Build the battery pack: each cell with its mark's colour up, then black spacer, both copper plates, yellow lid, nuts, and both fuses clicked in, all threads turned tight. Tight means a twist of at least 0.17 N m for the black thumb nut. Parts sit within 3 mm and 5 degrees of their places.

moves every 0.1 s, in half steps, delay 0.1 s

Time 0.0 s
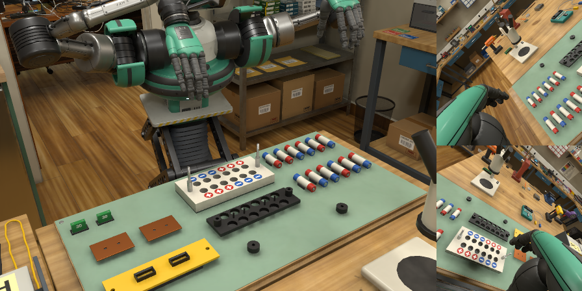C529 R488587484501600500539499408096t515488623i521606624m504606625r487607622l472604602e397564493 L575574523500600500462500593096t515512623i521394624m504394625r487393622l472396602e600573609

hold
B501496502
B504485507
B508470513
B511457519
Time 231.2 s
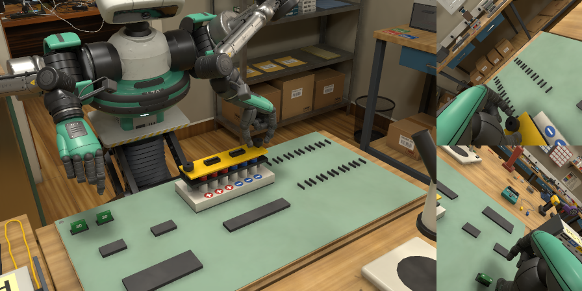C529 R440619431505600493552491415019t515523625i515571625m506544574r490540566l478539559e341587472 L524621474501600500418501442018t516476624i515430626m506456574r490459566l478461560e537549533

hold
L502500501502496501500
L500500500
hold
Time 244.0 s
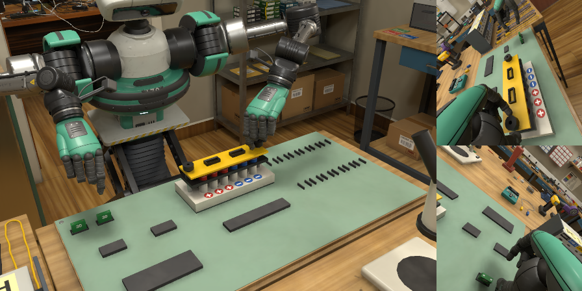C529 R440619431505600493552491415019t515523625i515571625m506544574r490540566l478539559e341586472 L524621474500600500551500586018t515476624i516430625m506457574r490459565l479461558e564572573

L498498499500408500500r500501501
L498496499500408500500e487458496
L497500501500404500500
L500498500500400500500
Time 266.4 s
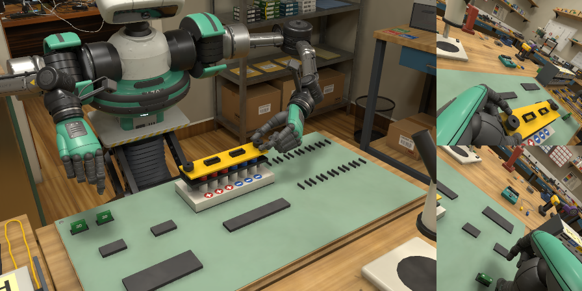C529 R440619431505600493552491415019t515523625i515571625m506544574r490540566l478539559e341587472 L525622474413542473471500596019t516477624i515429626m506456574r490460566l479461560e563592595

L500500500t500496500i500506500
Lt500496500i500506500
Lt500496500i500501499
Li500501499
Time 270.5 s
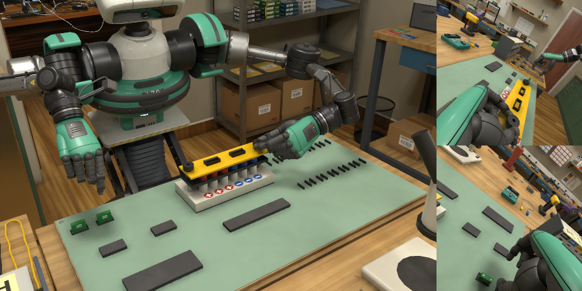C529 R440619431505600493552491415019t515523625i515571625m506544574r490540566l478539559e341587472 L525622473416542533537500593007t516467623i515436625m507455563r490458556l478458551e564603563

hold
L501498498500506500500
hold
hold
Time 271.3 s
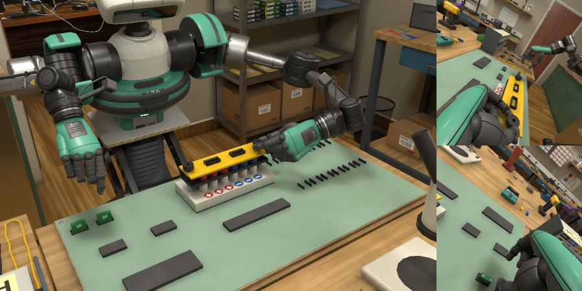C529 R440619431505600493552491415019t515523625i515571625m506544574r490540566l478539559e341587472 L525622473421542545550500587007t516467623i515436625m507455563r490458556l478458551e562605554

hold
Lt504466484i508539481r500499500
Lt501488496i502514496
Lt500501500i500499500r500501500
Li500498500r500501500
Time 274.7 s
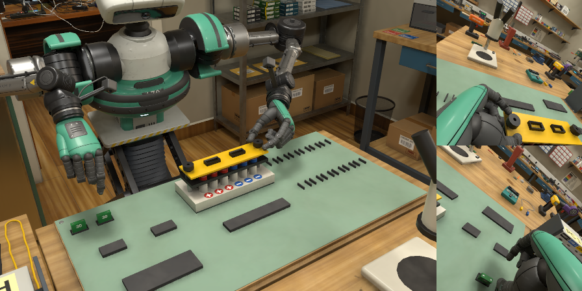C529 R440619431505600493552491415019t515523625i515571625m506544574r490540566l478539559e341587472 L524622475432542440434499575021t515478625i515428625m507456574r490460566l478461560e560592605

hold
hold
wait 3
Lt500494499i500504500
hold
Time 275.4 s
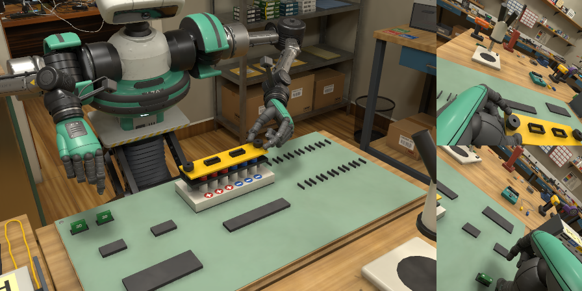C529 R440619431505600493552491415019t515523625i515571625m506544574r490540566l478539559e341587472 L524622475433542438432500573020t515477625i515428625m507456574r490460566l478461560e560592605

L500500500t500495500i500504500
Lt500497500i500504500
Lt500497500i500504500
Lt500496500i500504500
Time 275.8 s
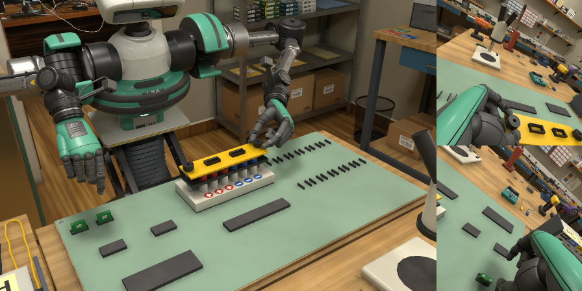C529 R440619431505600493552491415019t515523625i515571625m506544574r490540566l478539559e341587472 L524622475433542438432500573011t515471624i515434625m507456574r490460566l478461560e560592605

Li500499500
Lt500492498i501509498m500500499
Lt503474489i505528489m500500497r500500497l501499498
Lt506459477i509542476
Lt507455473i509545471m500500497r500500497l501499497
Lt506455473i508545471m500500497r500500497
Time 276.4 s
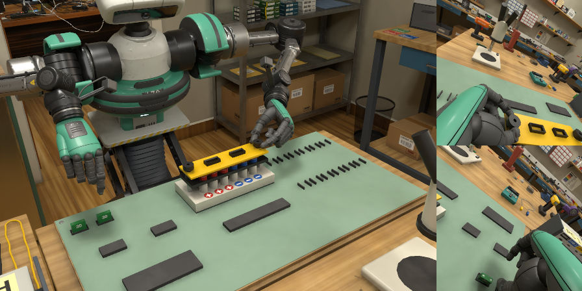C529 R440619431505600493552491415019t515523625i515571625m506544574r490540566l478539559e341587472 L524622475433542438432499573007t516468624i516436625m507456572r490460564l479460558e560592605

Lm500500497r500500497l500500498
Li510545472m500500497r500500497l500500498
Lm500500497r500500497l500500498
L503502499502504501500
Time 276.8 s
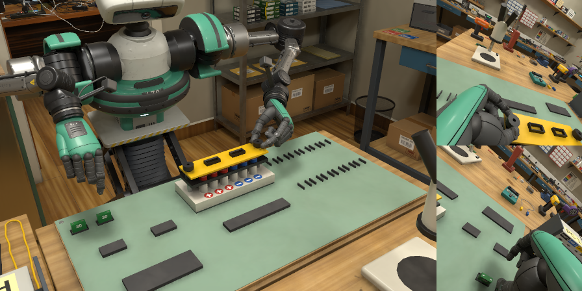C529 R440619431505600493552491415019t515523625i515571625m506544574r490540566l478539559e341587472 L524622475433542438432500573006t515466623i515435625m507456568r490460560l479460555e560592605

L504502497502512501500m500500497r500499497l500499498
L504502497500518500500
L504500497500522500500
L504500496500522500500m500499498r500499499l500499498
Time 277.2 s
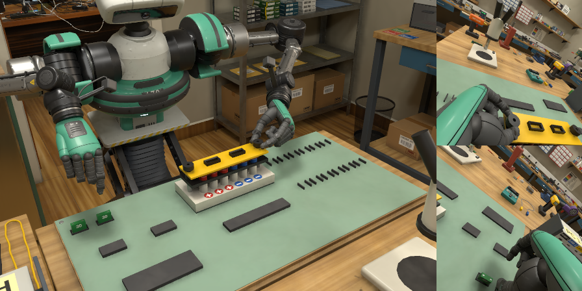C529 R440619431505600493552491415019t515523625i515571625m506544574r490540566l478539559e341587472 L524622475428542444438500579006t516467624i515435624m507456565r490459557l478459553e560593604

L504500496500522500500
L503500495500522500500
L499498493499516502500t507459475r499499499
L498498495499508502500
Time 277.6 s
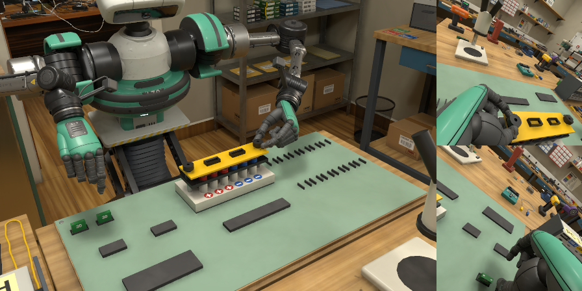C529 R440619431505600492552491415019t515523625i515571625m506544574r490540566l478539559e341587472 L526622475421542455450500587005t515465623i515436624m507455563r490458557l478458551e561594602

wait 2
Lt507460476i510543474r500499500
Lt503479492i504523492
Lt500501500i500500501r500501500
Li500499500r500501500
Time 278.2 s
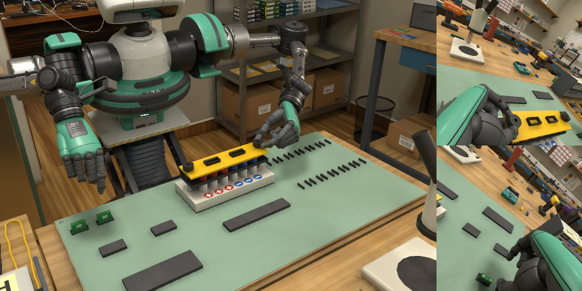C529 R440619431505600493552491415019t515523625i515571625m506544574r490540566l478539559e341587472 L526622475420542456452500588006t515466623i515436624m507455563r490457556l478458551e561594602

Lt500500499i500498499
Lt500500499i500498499
Lt501501499i500497500
Lt501509501i500492501m500501505r500502502l500501501
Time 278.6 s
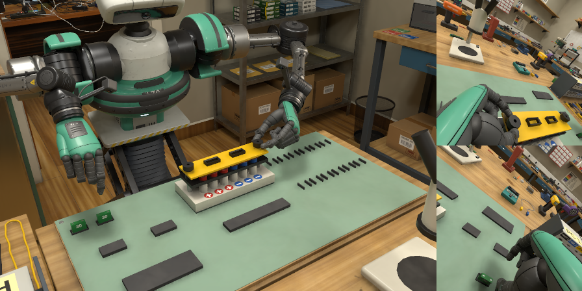C529 R440619431505600493552491415019t515523625i515571625m506544574r490540566l478539559e341587472 L525622475420542456452500588011t514469623i515433624m507455563r490458556l478458551e561594601

Lt502510501m500501506r500501506l501502505
Li500496501m500500506r500501506l500501504
Lt500502501i500501501m499500506l501502504
Li500503500m499500505r500500502l501502503
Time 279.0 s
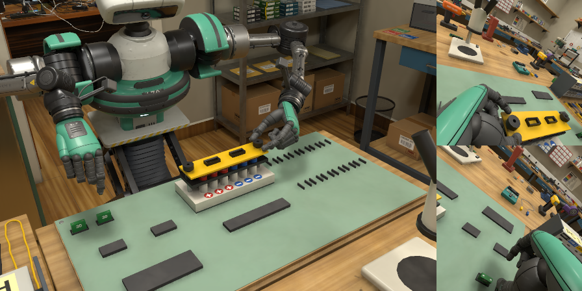C529 R440619431505600493552491415019t515523625i515571625m506544574r490540566l478539559e341587472 L525622474420541456452500588023t516479624i515426625m507456569r490460562l478460555e561594601

Lr500500502l501501503
Lm500500502r500500502
L499502502501494498500r500500502
L498502504501486498500r500500502l500500501
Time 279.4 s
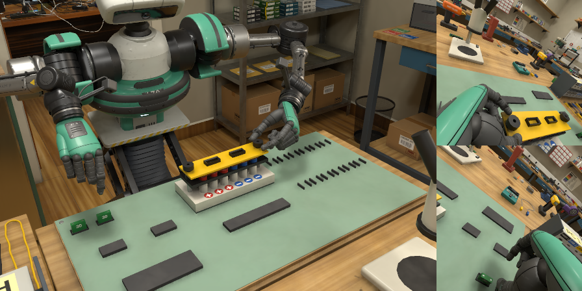C529 R440619431505600493552491415019t515523625i515571625m506544574r490540566l478539559e341587472 L525622475420542456452500588021t515478625i515428625m506457574r490460564l479461558e561594602

L498500504500482500500l500500501
L498500504500480500500
L498500504500480500500
L496500503500480500500
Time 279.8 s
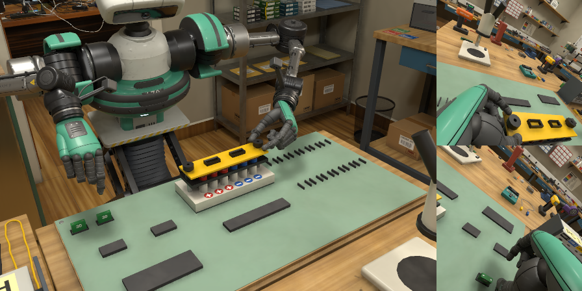C529 R440619431505600493552491415019t515523625i515571625m506544574r490540566l478539559e341587472 L525622475427542447441500581021t515478625i515429625m506457574r490460566l478461559e560593604

L498498504500480500500
L499498502497486501500
hold
L500498500
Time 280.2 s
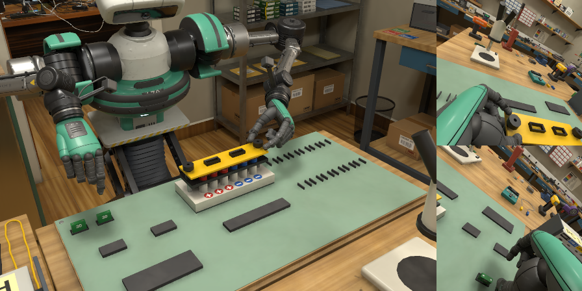C529 R440619431505600493552491415019t515523625i515571625m506544574r490540566l478539559e341587472 L524622475433541439433500574021t515478625i515429625m506457574r490460566l478461559e560592605

hold
hold
L500500500t500498500
Lt500494500i500504501
hold
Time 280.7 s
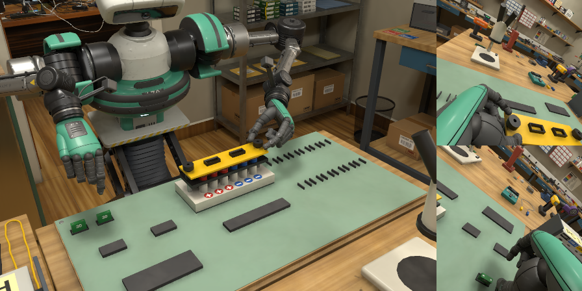C529 R440619431505600493552491415019t515523625i515571625m506544574r490540566l478539559e341587472 L524622475433541439433500574020t515477625i515429625m506457574r490460566l478461559e559592605

Lt500495500i500505500
Lt500495500i500507500
Lt500495500i500507500
Lt500495500i500502500
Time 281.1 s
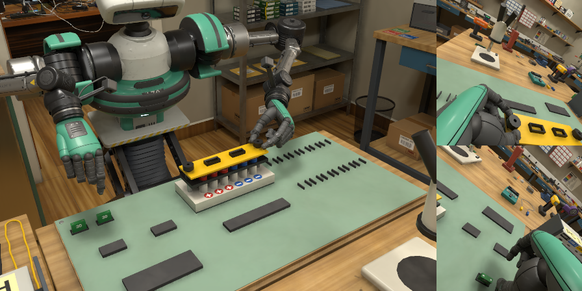C529 R440619431505600493552491415019t515523625i515571625m506544574r490540566l478539559e341587472 L524622475433541439433500574011t515471625i515434626m506457574r490460566l478461559e559592605

Lt501486495i502517494m500500499r500500499
Lt503467485i506534483m500500497r500500497l501499498
Lt507454472i511547470
Lt507453472i511546470m500500497r500500497l501499497
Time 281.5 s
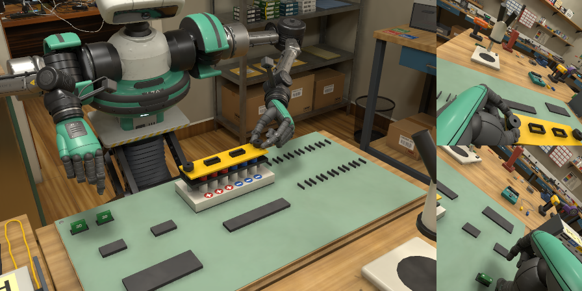C529 R440620431505600493552491415019t515523625i515571625m506544574r490540566l478539559e341587472 L524622475433541439433500574007t516468624i516437625m506456572r490460564l479460558e560592605

Li510546470m500500497r500500497
Li511547469m500500497l500500498
Li511548469m500500497r500500497l500500498
hold
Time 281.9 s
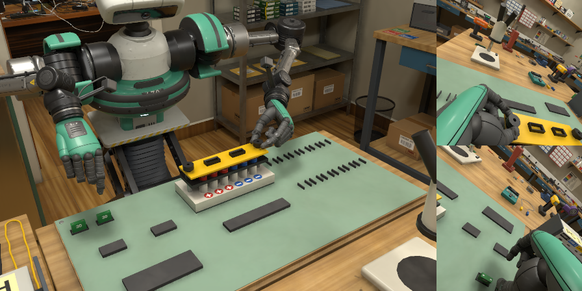C529 R440619431505600493552491415019t515523625i515571625m506544574r490540566l478539559e341587472 L524622475433541439433500574006t515466624i515435625m506456568r490460560l479460555e559592605

Lt506456473m500500497r500499497l500499498
L503500499503506499500
L504500497503514499500m500500497r500499498l500499498
L504500497502520501500
L506500496499522502500
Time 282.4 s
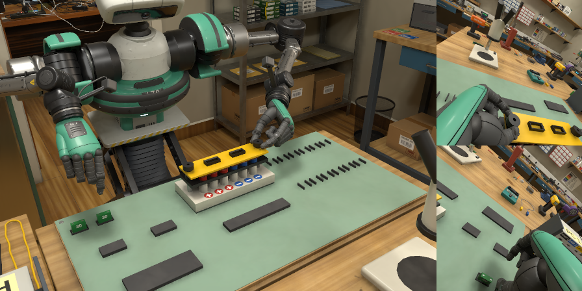C529 R440619431505600493552491415019t515523625i515571625m506544574r490540566l478539559e341587472 L524622475429542443437499578006t516466624i515435625m506456565r490459558l478459552e560592605

L504500496500522500500m500499498r500499499l500499499
L504500493500522500500
L502498492498522499500t507459475
L499498493497514501500
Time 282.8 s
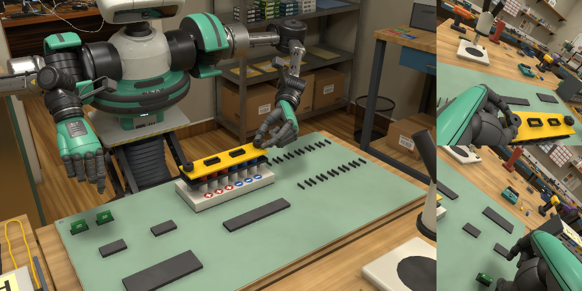C529 R440619431505600492552491415019t515523625i515571625m506544574r490540566l478539559e341587472 L526622475422542454449499586004t514464623i515435625m506455562r490458557l478458551e561594602

L498498495
hold
hold
Lt505467484i508539481r500499499
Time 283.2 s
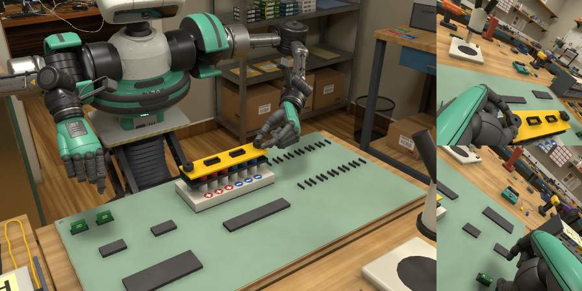C529 R440619431505600492552491415019t515523625i515571625m506544574r490540566l478539559e341587472 L526622475420541457452500588004t514464623i515436624m506455562r490458556l478458551e561594602

Lt501488496i502514496r500499500
Lt500501500i500499500r500501500
Li500498500r500501500
Lt500500499i500497500
Lt500500499i500498500
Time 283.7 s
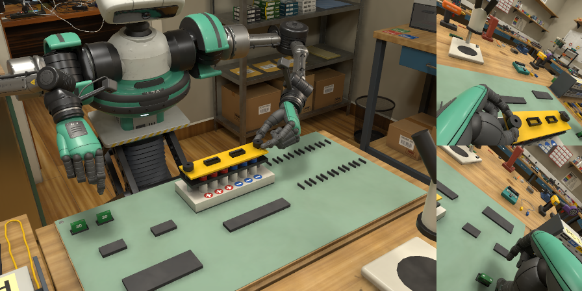C529 R440619431505600493552491415019t515523625i515571625m506544574r490540566l478539559e341587472 L526622475420541457453500588009t514468623i515434625m506455562r490458556l478458551e561594601

Lt501505500i500494500m500500502r500500502l500501501
Lt501510501i500493500m500501506r500500504l500500503
Lt502511501m500501508r500501503l500501504
Lt501506501i500499500m500501507r500501506l501502506
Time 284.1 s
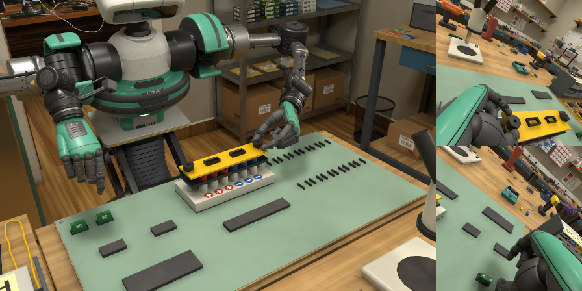C529 R440619431505600493552491415019t515523625i515571625m506544574r490540566l478539559e341587472 L525622474420541457453500588019t514475624i515427625m506456566r490458559l478458553e561594601

Lt500501500i500502500m500500506l501502504
Lt500499500r500501504l500500502
Ll500500502
Lr500500502
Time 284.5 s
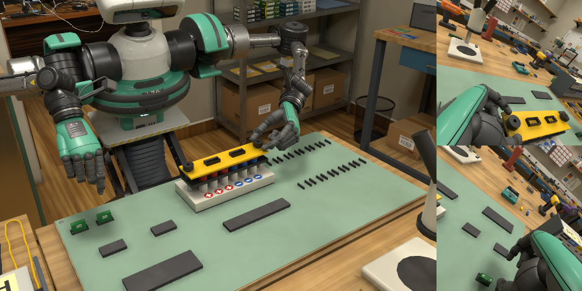C529 R440619431505600493552491415019t515523625i515571625m506544574r490540566l478539559e341587472 L525622474420541457453500588021t515478624i515428625m506456573r491460565l478460559e561594601

Lm500500501l501501502
hold
L499502502501492498500
L498502504501484498500
L498500504500480500500
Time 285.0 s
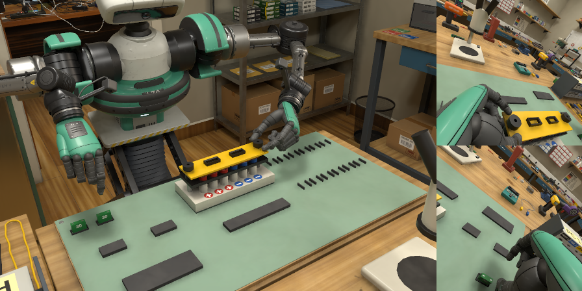C529 R440619431505600493552491415019t515523625i515571625m506544574r490540566l478539559e341587472 L525622475422542453448500585021t515478624i515428625m507457574r491460566l479461560e561593602

L498500504500480500500t500492499i501507499m500500499r500500499l500500499
L498498504500480500500t501483496i502516496m500500497r500500497l500500497
L496498503500480500500t501481496i502517496
L497498501500484500500t500501500i499495501m500500501r499500501l500500501
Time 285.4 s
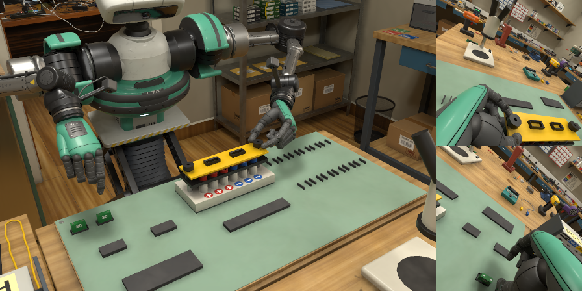C529 R440619431505600493552491415019t515523625i515571625m506544574r490540566l478539559e341587472 L524622476429542443437500578017t514477624i516434624m507456572r491460563l479461558e560592605

L501498498499490502500i499493502l500500502
Li499493501r500500502
Lt501501501i499497501r500500501
Li500501500
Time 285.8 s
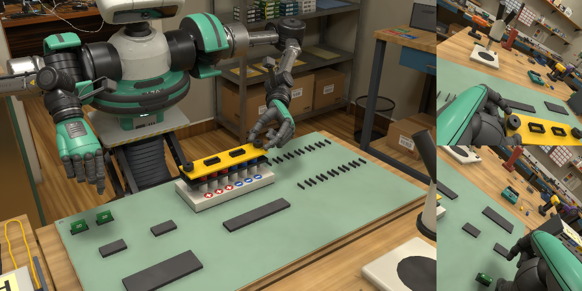C529 R440619431505600493552491415019t515523625i515571625m506544574r490540566l478539559e341587472 L524622475431541440434499575022t515478624i515427626m507457574r490460566l479461560e560592605

Lt500496500i500506499
Lt500493500i500508500
Li500506500
Lt500495500i500505500
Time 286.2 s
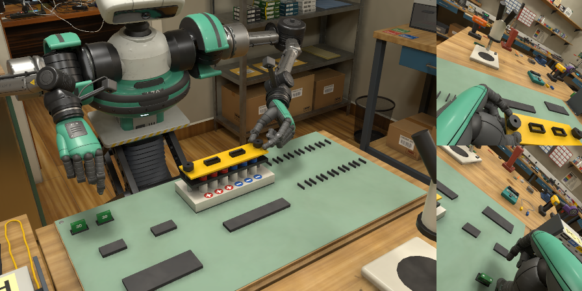C529 R440619431505600493552491415019t515523625i515571625m506544574r490540566l478539559e341587472 L525622475431541440434499575013t515473625i515433626m507457574r490460566l479461560e560592605

Lt500495500i501507500
Lt500495500i500502500
Lt500495498i501507498
Lt502475490i504526489m500500498r500500498l500500498
Lt505459479i508541477m500500497r500500497
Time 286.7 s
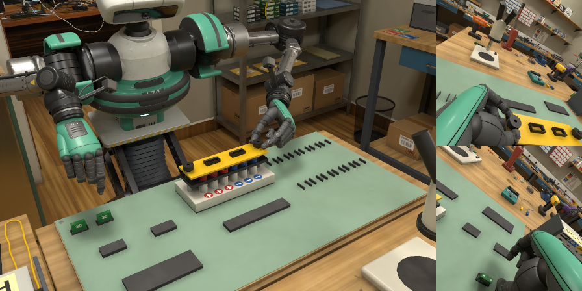C529 R440619431505600493552491415019t515523625i515571625m506544574r490540566l478539559e341587472 L525622475431541440434499575008t515469624i515436626m507456574r490460565l479461559e560592605

Lt507453472i511546469m500500497l501500497
L499498502m500500497r500500497
Li511546470m500500497r500500497l501499497
Lm500500497
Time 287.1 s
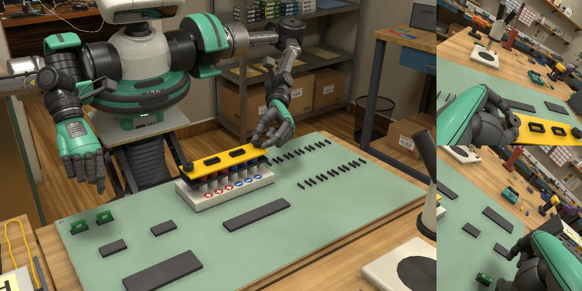C529 R440619431505600493552491415019t515523625i515571625m506544574r490540566l478539559e341587472 L524622476431541440434499575006t514466623i515435625m507456569r490460562l479460556e559592605

Lt507457474i511549469m500500497r500500497l500500498
Lt508458475m500500497l500500498
L502500496501502498500m500500497r500499497l500500498
L502500496501510498500
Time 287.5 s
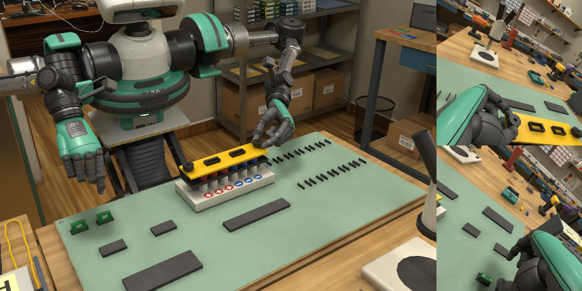C529 R440619431505600493552491415019t515523625i515571625m506544574r490540566l478539559e341587472 L524622476431542441435499576005t514465623i515435625m507456566r490460558l479460553e560592605

L503500495500516500500m500499497l500499498
L504500493500520500500
L504500493500520500500i511549468r500499499
L502500492498522499500
